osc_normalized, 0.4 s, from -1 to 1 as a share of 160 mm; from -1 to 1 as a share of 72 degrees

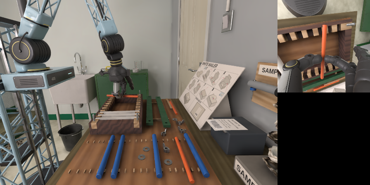R 525 -47 95, 7 22 -97, 28 93 23, 4, tips 0 -16 158, 30 101 173, 0 11 160, -30 101 174. Camera 596 -820 322, 3 96 -27, 100 -4 -5

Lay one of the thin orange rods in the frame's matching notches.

[0.063, 0.378, -0.030, 0.003, -0.002, 0.141, 1.00, 0.000, 0.000, 0.000, 0.000, 0.000, 0.000, 0.000, 0.000, 0.000, 0.000, 0.000, 0.000]
